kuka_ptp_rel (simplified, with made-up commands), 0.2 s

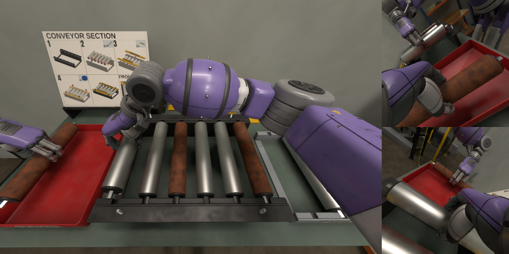R joints 112 7 -82 97 83 -61 -2, 407 188 124, 0 -1 -100, 0 100 -1, 39, tips 15 21 124, 24 74 125, 6 75 125, -10 43 56. L joints 92 85 -68 78 126 -89 -100, 394 463 83, 0 0 -100, 0 100 0, 38, tips 15 -20 124, 23 -74 126, 6 -74 125, -10 -43 56. Torso joints 368. Base. Head 0 47. Camera 185 0 447, 68 0 -73, 0 -100 0

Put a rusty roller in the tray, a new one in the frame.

R: PTP_REL {A1 -1.70, A2 0.03, A3 -1.10, A4 -0.22, A5 -1.65, A6 1.14, A7 -0.34}
R: GRIP(23.5)
L: PTP_REL {A1 -2.24, A2 -0.25, A3 -0.93, A4 -0.23, A5 0.47, A6 2.50, A7 -1.91}
L: GRIP(23.7)
